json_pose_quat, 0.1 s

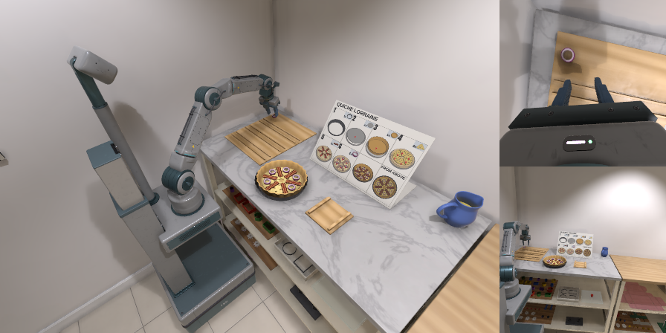R 733 143 73, 28 8 -96, 27 -96 0, 44. Base. Camera -109 -882 820, 40 64 -65, 80 -60 -10
{"arm": {"position": [0.733, 0.143, 0.073], "rotation": [0.020, -0.980, -0.135, -0.147], "gripper": 0.044}, "base": [0.000, 0.000, 0.000]}

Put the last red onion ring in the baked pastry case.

{"arm": {"position": [0.765, 0.175, 0.068], "rotation": [0.015, -0.984, -0.101, -0.148]}}
